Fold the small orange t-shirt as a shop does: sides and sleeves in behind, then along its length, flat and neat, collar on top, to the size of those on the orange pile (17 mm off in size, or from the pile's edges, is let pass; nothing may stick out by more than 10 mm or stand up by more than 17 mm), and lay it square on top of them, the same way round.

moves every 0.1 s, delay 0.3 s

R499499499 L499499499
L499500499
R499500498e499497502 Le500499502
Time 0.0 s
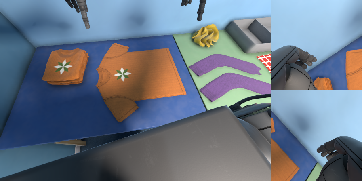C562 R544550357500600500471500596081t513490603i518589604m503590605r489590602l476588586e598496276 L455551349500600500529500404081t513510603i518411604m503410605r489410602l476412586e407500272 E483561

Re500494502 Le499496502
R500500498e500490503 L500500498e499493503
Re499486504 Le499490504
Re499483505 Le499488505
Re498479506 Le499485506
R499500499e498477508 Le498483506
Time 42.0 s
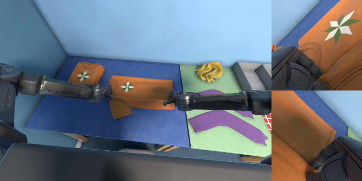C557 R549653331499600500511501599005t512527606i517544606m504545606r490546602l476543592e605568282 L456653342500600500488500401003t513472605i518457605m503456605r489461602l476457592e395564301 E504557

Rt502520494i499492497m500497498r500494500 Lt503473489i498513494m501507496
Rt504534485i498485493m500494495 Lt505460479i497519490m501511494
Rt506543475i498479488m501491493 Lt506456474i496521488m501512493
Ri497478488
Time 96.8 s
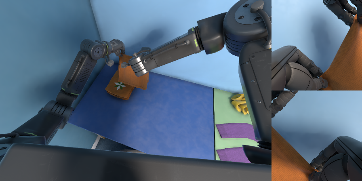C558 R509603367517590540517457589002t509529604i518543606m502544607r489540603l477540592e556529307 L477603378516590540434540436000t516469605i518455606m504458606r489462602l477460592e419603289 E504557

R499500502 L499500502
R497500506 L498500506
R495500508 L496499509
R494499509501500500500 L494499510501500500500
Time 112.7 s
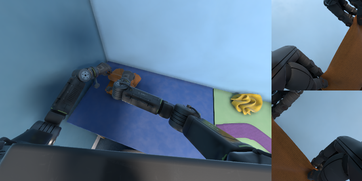C557 R486635363518589541511456589001t512530604i518545606m502544607r490538602l477540592e543603287 L455635375517589541434542438000t516469605i518456606m504458606r489462602l477460592e410610274 E504557

R508475509501502500500e496502498 L508474509
R508475507e495505495 L509475507
R509475505501502501500e494507492 L510474505
R512475503e494509490 L511474503
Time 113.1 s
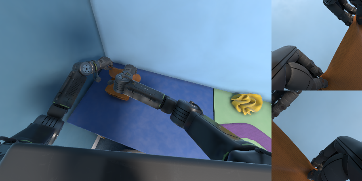C558 R489628367518589542512455589001t512530604i518545606m502544607r490538602l477540592e544601288 L458628380517589542434542438000t516469605i518456606m504458606r489462602l477460592e412608278 E504557

R513474502e493509489 L513474502
R515476501500501501500e492510489 L514475501
R515476500500502501500e491509489 L515475500500500500500
R516477499500502501500e490509489 L515477499499500500500
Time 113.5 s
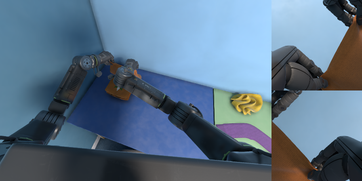C558 R491621369518589542514455588001t512530604i518545606m502544607r490538602l477540592e542604286 L460620382517589542434542438000t516469605i518456606m504458606r489462602l477460592e413606282 E504557

R516478498500502501500e489508489 L515477498
R516478497e488507489 L515478497
R515479497500501501500e487506489 L515479496499500500500
R514480496e487505490 L514480496
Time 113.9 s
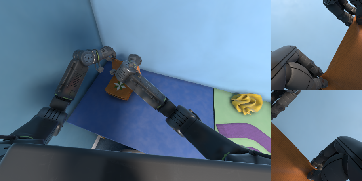C558 R495613369518589542515456588001t512530604i518544606m502544607r490538602l477540592e539607282 L464613382517589542434542438000t516469605i518456606m504458606r489462602l477460592e415605285 E504557

R513482496499502501500e486504491 L513481496499500501500
R512484496e487503492 L511483496
R510486496e488502494 L510484496
R508490496e492501496 L507489496
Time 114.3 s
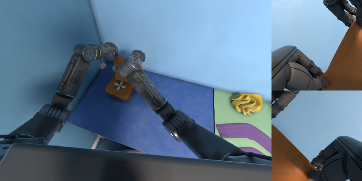C558 R499607369517589541517456588001t512530604i518544606m502544607r490538602l477540592e536609279 L469607381517590541434541438000t516469605i518456606m504458606r489462602l477460592e417604287 E504557

L505494497
hold
hold
hold
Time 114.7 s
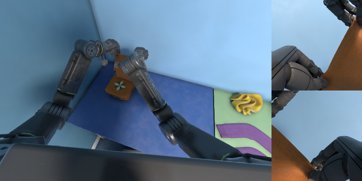C558 R502603368517590540518457588001t512530604i518544606m502544607r490538602l477540592e533609277 L471603380517590540433541437000t516469605i518456606m504458606r489462602l477460592e418603289 E504557

hold
hold
L501499499
hold
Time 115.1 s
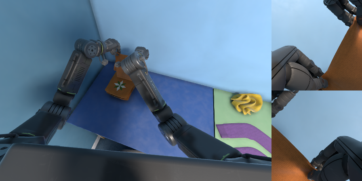C558 R502603368517590540518457588001t512530604i518544606m502544607r490538602l477540592e533609277 L472603380517590540433541437000t516469605i518456606m504458606r489462602l477460592e418603289 E504557

L501500500
hold
hold
hold
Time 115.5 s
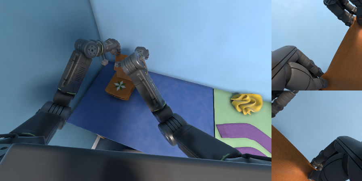C558 R502603368517590540518457588001t512530604i518544606m502544607r490538602l477540592e533609277 L472603380517590540433541437000t516469605i518456606m504458606r489462602l477460592e418603289 E504557

hold
hold
hold
hold
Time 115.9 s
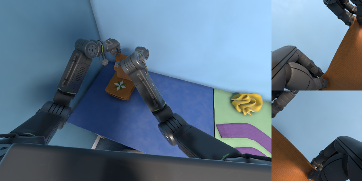C558 R502603368517590540518457588001t512530604i518544606m502544607r490538602l477540592e533609277 L472603381517590540433541437000t516469605i518456606m504458606r489462602l477460592e418603289 E504557

B500499499
B496493491
B489481474
R504499498 B480467455
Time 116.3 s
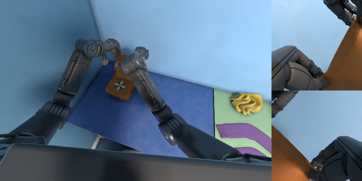C558 R502603368517590540518457588001t512530604i518544606m502544607r490538602l477540592e533609277 L472603381517590540433541437000t516469605i518456606m504458606r489462602l477460592e418603289 E504557

L508496495500500501500 B474458443
B472455440
B475460446
B482470460
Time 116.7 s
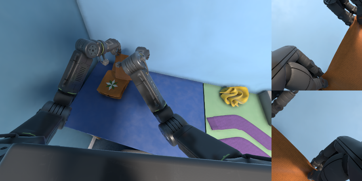C558 R504603367518590540518457588001t512530604i518544606m502544607r490538602l477540592e535610275 L473603380517590540433541437000t517469605i518456606m504458606r489462602l477460592e420603288 E505557

B491485479
hold
hold
hold
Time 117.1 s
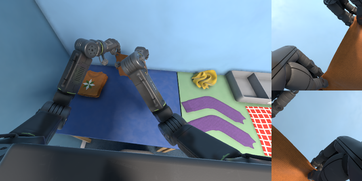C557 R501603369517590541518457588001t511530604i518544606m502544607r490538602l477540592e529609279 L470602381516590540433540437000t517469605i518456606m504458606r489462602l477460592e415603291 E504557

hold
hold
hold
hold
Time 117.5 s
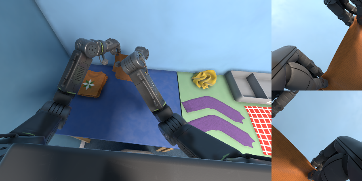C558 R503603368518590540518457588001t511530604i518544606m502544607r490538602l477540592e534609276 L472603380517590540433540437000t517469605i518456606m504458606r489462602l477460592e419603288 E504557

hold
hold
hold
hold
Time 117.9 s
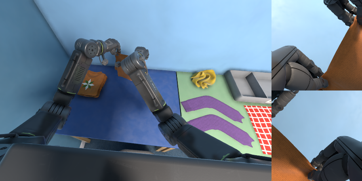C557 R502603368517590540518457588001t511530604i518544606m502544607r490538602l477540592e533609277 L471603381517590540433540437000t517469605i518456606m504458606r489462602l477460592e418603289 E504557

hold
hold
hold
Le497497502
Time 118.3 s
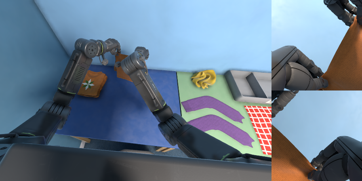C557 R502603368517590540518457588001t511530604i518544606m502544607r490538602l477540592e533609277 L472603381517590540433540437000t517469605i518456606m504458606r489462602l477460592e418603289 E504557

Le481485505
L502498499e464470509
Le453456512
Le452447513
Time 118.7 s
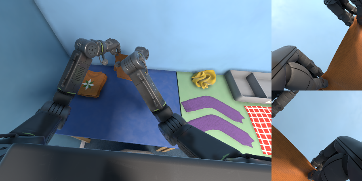C558 R502603368517590540518457588001t511530604i518544606m502544607r490538602l477540592e533609277 L472603381517590540433540437000t517469605i518456606m504458606r489462602l477460592e416602289 E504557

L499500498e457443513
Le465441513
Le472442513
Le479442513
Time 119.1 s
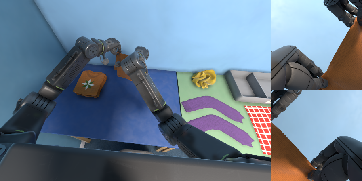C558 R502603368517590540518457588001t511530604i518544606m502544607r490538602l477540592e533609277 L472602381516590541433540437000t517469605i518456606m504458606r489462602l477460592e403588293 E504557

Le485444512
Le491446512
Le496447512
L499500498e501451512
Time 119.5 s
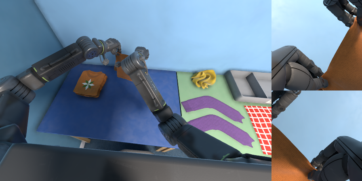C558 R503603368517590540518457588001t511530604i518544606m502544607r490538602l477540592e533609277 L472602381516590540433540437000t517469605i518456606m504458606r489462602l477460592e395571297 E504557

Le504453511
Le506456510
Le510460509
Le511464509
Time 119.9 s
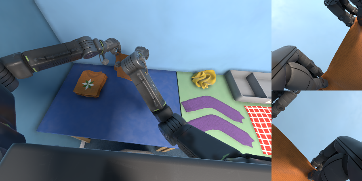C558 R503603368517590540518457588001t511530604i518544606m502544607r490538602l477540592e533609277 L472602381517590540434541437000t517469605i518456606m504458606r489462602l477460592e394556300 E504557

Le512467508
L500499498
hold
hold
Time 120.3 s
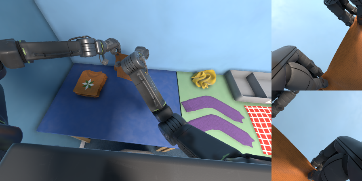C558 R502603368517590540518457588001t511530604i518544606m502544607r490538602l477540592e533609277 L472602381517590540433541437000t517469605i518456606m504458606r489462602l477460592e397545303 E504557

hold
L501499499
hold
hold
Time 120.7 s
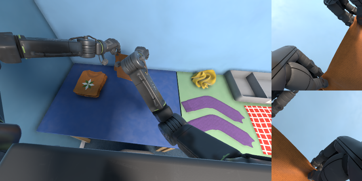C558 R502603368517590540518457588001t511530604i518544606m502544607r490538602l477540592e533609277 L472603380517590540433540437000t517469605i518456606m504458606r489462602l477460592e398541303 E504557

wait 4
R503499498500498500500 L502500496499498500500
R504500498499497501500e509500502 L502500494499496501500
R506500498498495501500e514500503 L503500491498494501500
R507500498498494502500e517500504 L504500490498493501500
R508501498497492502500e519500505 L505500489497492501500
R508501498497491501500e520500505 L505501488497491501500
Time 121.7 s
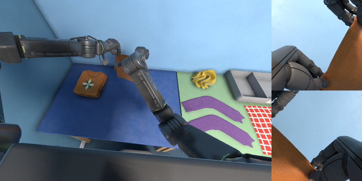C558 R503603368516590540516457589001t511530604i518544606m502544607r490538602l477540592e535610277 L472603380516590540435539435000t517469605i518456606m504458606r489462602l477460592e398541303 E504557

R509501498496491501500e522499505 L506501487496490501500
R509501497496491501500e522499505 L506501486496490501500
R510502497496490502500e522499504 L507502485496489502500
R510501497496489502500 L507502484496489502500
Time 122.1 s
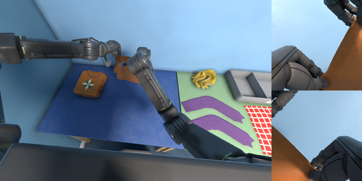C558 R505604368512591539510460591001t511530604i518544606m502544607r490538602l477540592e541610278 L473603377512592538440537429000t517469605i518456606m504458606r489462602l477460592e398541303 E504557

R510501497495488501500 L507502483495488501500e509496506
R510501497495488501500 L508502482495487501500e511494507
R510502498495487501500e523496505 L508501482495486501500e512496508
R510502498495487501500e529493508 L509502481495486501500e513498508
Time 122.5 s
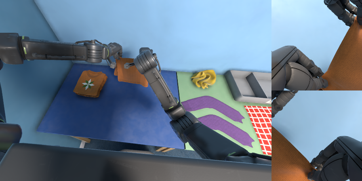C558 R507605367507593535501464593001t512530604i518544606m502544607r490538602l477540592e547610279 L474604373506594535448533421000t516469605i518456606m504458606r489462602l477460592e399541304 E504557

R510502498495486501500e535489511 L510502480494486500500e514499509
R510502498494486501500e537486512 L510502480494485500500
R510502497494486500500e538483512 L511502480494485500500
R510502497494486500500e536481511 L511502479494484500500
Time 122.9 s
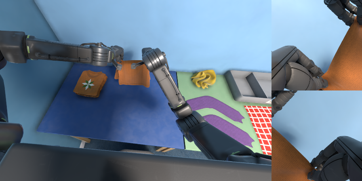C558 R510606367502595531488469594001t512530605i518544606m502544607r490538602l477540592e555608281 L476605367501595530460528413000t516469605i518456606m504458606r489462602l477460592e403540306 E504557

R509503497494485500500e531482509 L511503479494484500500
R509502498493485500500e529482509 L511503479494484499500
R508503497493484499500e528480510 L512503478493483499500
R508502497493484499500e528477511 L513503478493483498500e524497511
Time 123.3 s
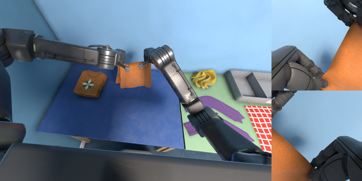C558 R512606366497597525474475593001t512530605i518544606m502543607r490538602l477540592e566603284 L479606361497597524475522406000t516469605i518456606m504458606r489462602l477460592e407539309 E504557

R507503497494484498500e526476510 L513503478493483498500e528491511
R507502497494484498500e521478509 L514503478494483498500e531486510
R507503497494484498500e518478509 L514503478494483498500e533484509
R506503497494484498500e516478510 L514503478494483498500e534484508
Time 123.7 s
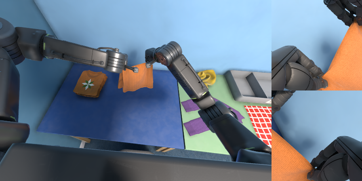C558 R514608365495598517459482589001t513530605i518544606m502543607r490538602l477540592e574597286 L482607355495599516492516402000t516469605i518456606m504458606r489462602l477460592e414539312 E504557

R506503497494484497500 L514502479494483497500e534483506
R505502496494484497500 L515503479494482497500e534483505
R504503495494484496500e506483509 L515502480494482497500e534485504
R503502495494484496500e506480510 L515503480494482497500e533486503
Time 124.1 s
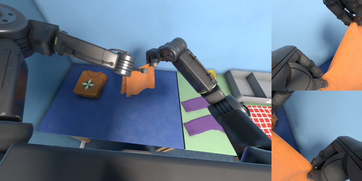C558 R516609364495599510444489582001t513530605i518544606m502543607r490537602l477540592e580591289 L486609348495599509510510401000t516469605i518456606m504458606r489462602l477460592e424534315 E504557

R501502497495484496500e503481510 L514503481495483497500e532486502
R500503499496484497500 L512503483497483497500e533486500
R498503501498485498500 L510503487498483498500e532486499
R495503503499485499500 L508503489499483499500e532487498
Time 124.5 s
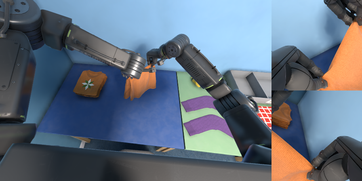C558 R517610363498600503430496572001t513530605i518544606m502543607r490537601l477540592e582585291 L491609342498600502529503404000t515469605i518456606m504458606r489462602l477460592e434529316 E504557

R493502504500485500500 L508503491499483499500e532488497
R492502504500485500500 L507503493500484500500e531489496
R492502504500485500500 L507503493500484500500e531490495
R492503503500486500500e488492510 L507502494500485500500e531489493
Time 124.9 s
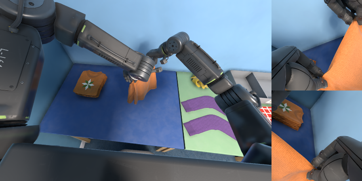C558 R517611364500600501420500559001t514530605i518544606m502543607r490537601l477540592e580583294 L494611338500600500546500411000t515469605i518456606m504458606r489462602l477460592e443525315 E504557

R491503503500486500500e490488511 L507502494500485500500e530490493
R492502503500486500500 L507502495500485500500
R492502503500487500500 L507502495500486500500
R492502502501487500500 L507502496500486500500e512511502
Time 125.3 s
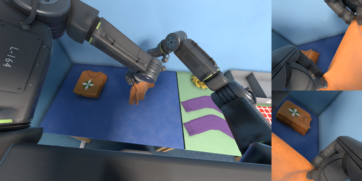C558 R514612365500600500411500546001t514530605i518544606m502542607r490536601l477540592e576581296 L497612336500600499560500420000t515469605i518456606m504458606r489462602l477460592e453521313 E504557

R492502502501488500500 L506502496500487500500e511509501
R492502501501488500500e488492508 L506502496500487500500e513508500
R492501501500489500500e488490509 L506502496500488500500e515504498
R493501500500490500500e489488509 L506502497500489500500e515503497
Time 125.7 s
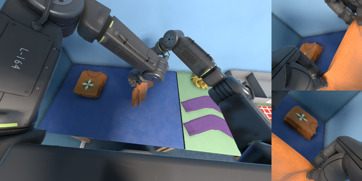C558 R512613366500600500406499533001t514530605i518544606m502542607r490536601l477540592e573579299 L499613335500600499571500430000t515469605i518456606m504458606r489462602l477460592e458523313 E504557

R494501500500490500500e489490508 L506502497500489500500e515502497
R494501500500491500500e489490508 L505501498501490500500e514502497
R495501500500491500500e489491507 L505501498501491500500e513502497
R494501500500492500500e489491507 L504501498500492500500e511502497
